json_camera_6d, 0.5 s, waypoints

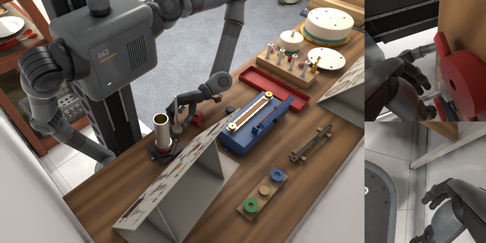R -344 363 1334, -27 29 92, 6 96 -28, 66, tips 16 5 124, 27 88 125, 6 88 125, -13 40 67. L -16 2 1002, -35 91 -22, 92 29 -27, 30, tips 16 -24 123, 26 -70 125, 6 -70 124, -13 -40 66. Base. Camera 1621, -2 -64 -77
{"right": {"position": [-0.344, 0.363, 1.334], "rotation": [0.960, 0.023, 0.280, 0.060, 0.957, -0.284], "gripper": 0.066, "thumb": [0.016, 0.005, 0.124], "index": [0.027, 0.088, 0.125], "middle": [0.006, 0.088, 0.125], "ring": [-0.013, 0.040, 0.067]}, "left": {"position": [-0.016, 0.002, 1.002], "rotation": [0.185, 0.300, 0.936, 0.917, 0.289, -0.273], "gripper": 0.030, "thumb": [0.016, -0.024, 0.123], "index": [0.026, -0.070, 0.125], "middle": [0.006, -0.070, 0.124], "ring": [-0.013, -0.040, 0.066]}, "base": [0.000, 0.000, 0.000]}

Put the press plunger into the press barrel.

{"right": {"position": [-0.344, 0.363, 1.334], "rotation": [0.960, 0.023, 0.280, 0.060, 0.957, -0.284], "gripper": 0.067, "thumb": [0.016, 0.005, 0.124], "index": [0.028, 0.088, 0.125], "middle": [0.006, 0.088, 0.125], "ring": [-0.013, 0.040, 0.067]}, "left": {"position": [-0.017, -0.075, 0.913], "rotation": [0.194, 0.457, 0.868, 0.781, 0.463, -0.418], "gripper": 0.029, "thumb": [0.017, -0.024, 0.123], "index": [0.026, -0.070, 0.125], "middle": [0.006, -0.069, 0.124], "ring": [-0.013, -0.040, 0.067]}, "base": [0.000, 0.000, 0.000]}
